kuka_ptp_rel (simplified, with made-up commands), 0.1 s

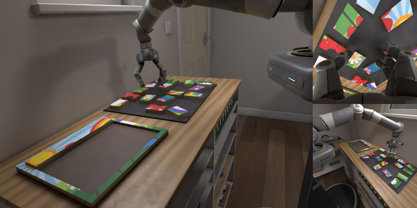R joints 15 71 -55 64 28 84 76, 577 -459 88, -6 -1 -100, -97 -24 6, 74, tips 0 -50 176, 30 47 178, 0 47 178, -30 47 178. Torso joints 845. Base. Camera 448 625 385, 10 -93 -36, -99 -7 -8

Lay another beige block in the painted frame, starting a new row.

PTP_REL {A1 2.14, A2 1.47, A3 -1.49, A4 -2.42, A5 0.67, A6 1.93, A7 6.03}
GRIP(74.5)
